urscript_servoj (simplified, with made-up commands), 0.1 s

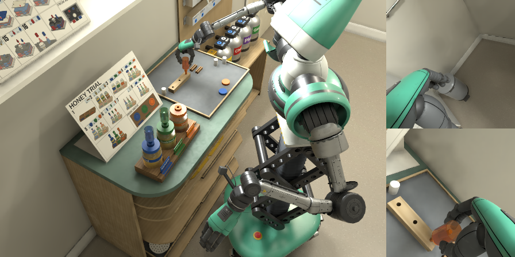R joints 102 98 -121 109 51 -41 51, 421 -499 914, 0 0 -100, 94 -35 1, 28, tips 15 25 124, 24 68 125, 6 67 126, -10 41 58, -21 40 53. L joints -24 41 34 132 29 -86 38, 351 454 970, -1 1 -100, -82 -57 0, 96, tips 15 12 123, 21 -106 124, 4 -106 125, -12 -107 122, -28 -104 102. Torso joints 322. Base. Camera 448 1001 2083, -3 -67 -74, -100 5 -1
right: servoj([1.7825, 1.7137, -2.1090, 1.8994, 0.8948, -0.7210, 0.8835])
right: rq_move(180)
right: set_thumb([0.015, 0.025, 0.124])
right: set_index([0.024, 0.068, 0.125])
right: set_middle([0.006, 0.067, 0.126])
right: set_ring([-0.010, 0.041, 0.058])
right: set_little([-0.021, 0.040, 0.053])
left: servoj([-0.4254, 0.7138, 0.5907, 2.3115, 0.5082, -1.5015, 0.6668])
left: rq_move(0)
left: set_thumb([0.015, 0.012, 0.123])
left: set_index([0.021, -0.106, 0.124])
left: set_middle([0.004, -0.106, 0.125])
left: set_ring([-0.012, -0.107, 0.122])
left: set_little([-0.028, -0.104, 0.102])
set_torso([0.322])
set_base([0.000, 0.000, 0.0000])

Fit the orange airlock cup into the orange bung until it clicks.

right: servoj([1.8035, 1.7358, -2.0295, 1.9854, 0.9399, -0.8288, 0.8435])
right: rq_move(219)
right: set_thumb([0.017, 0.046, 0.118])
right: set_index([0.023, 0.057, 0.123])
right: set_middle([0.006, 0.056, 0.122])
right: set_ring([-0.010, 0.042, 0.056])
right: set_little([-0.021, 0.041, 0.051])
left: servoj([-0.4245, 0.7145, 0.5897, 2.3097, 0.5084, -1.5009, 0.6667])
set_base([0.000, 0.000, 0.0002])
